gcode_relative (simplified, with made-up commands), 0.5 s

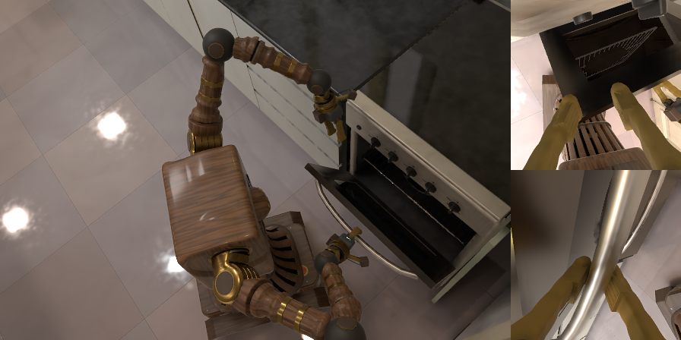R 413 -125 649, 60 48 -64, -59 -27 -76, 12. L 444 144 849, 12 -31 -94, 35 -88 33, 34. Camera 228 -548 2039, -5 48 -88, 95 -24 -18

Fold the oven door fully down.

T1 G91 G1 X-62.9 Y-29.0 Z-86.8 A4.5 B-10.6 C-0.7 S0.0
T2 G91 G1 X11.7 Y-14.5 Z-83.4 A-11.9 B-5.3 C13.2 S34.4
